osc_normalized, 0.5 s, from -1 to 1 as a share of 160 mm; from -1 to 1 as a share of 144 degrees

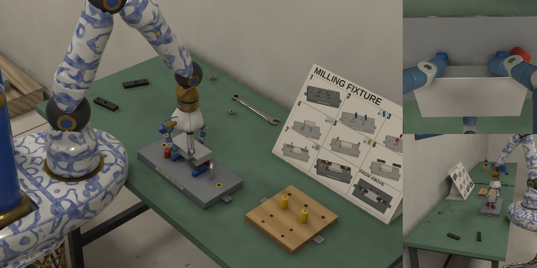R 349 -132 97, 1 1 -100, 51 86 1, 64, tips 0 -38 146, 30 12 144, -43 24 147. Base. Camera -596 -1168 1196, 56 58 -60, 74 -67 4

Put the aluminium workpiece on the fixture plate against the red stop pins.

[-0.031, -0.011, -0.168, 0.001, -0.002, -0.002, 0.32, 0.000, 0.000, 0.000, 0.000, 0.000, 0.000, 0.006, -0.007, -0.003, 0.000, 0.000, 0.000]
